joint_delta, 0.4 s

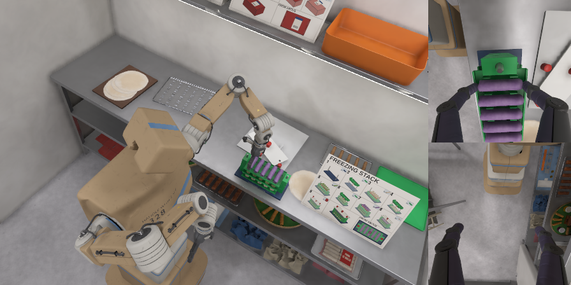R joints 136 -1 -103 107 -62 39 113, 283 -34 242, 0 0 -100, 0 100 0, 126, tips 0 -74 146, 0 74 147. L joints -4 113 -12 119 -64 12 31, 248 515 108, 0 0 -100, 0 100 0, 77, tips 0 48 146, 0 -46 147. Torso joints 530. Base. Camera 473 -448 1414, -27 57 -78, 84 53 9

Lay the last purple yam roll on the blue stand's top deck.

R500500500500500500500500 L505502498500499503499511t500508500i500492500 B500500500
